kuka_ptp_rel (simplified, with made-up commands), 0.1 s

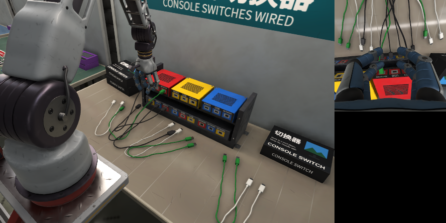R joints -18 39 109 0 31 -67, 692 166 1001, 2 1 -100, 8 100 1, 31, tips 19 -23 146, 18 23 147, -18 23 146, -18 -23 147. Torso joints 564. Base. Camera 66 -386 1481, 66 46 -59, 58 -81 2

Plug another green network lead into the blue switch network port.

PTP_REL {A1 2.39, A2 -0.03, A3 1.32, A4 -0.26, A5 -0.76, A6 0.47}
GRIP(30.5)
